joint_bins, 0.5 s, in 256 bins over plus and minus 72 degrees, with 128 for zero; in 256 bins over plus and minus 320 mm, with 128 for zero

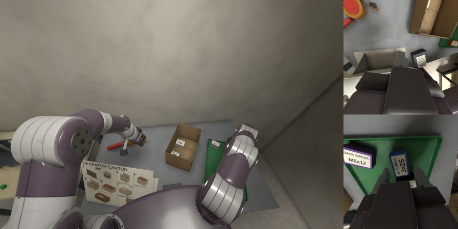R joints 53 83 18 41 0 39 -32, 366 -589 52, 0 1 -100, -36 -93 -1, 65. L joints -17 2 43 97 21 30 -38, 407 42 347, 11 -22 -97, -61 -79 10, 0. Torso joints 865. Base. Camera 20 -24 961, 66 -18 -73, -26 -97 0

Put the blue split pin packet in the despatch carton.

128 136 125 122 128 129 128 161 128 128 128 128 128 128 128 1 128 128 128 128
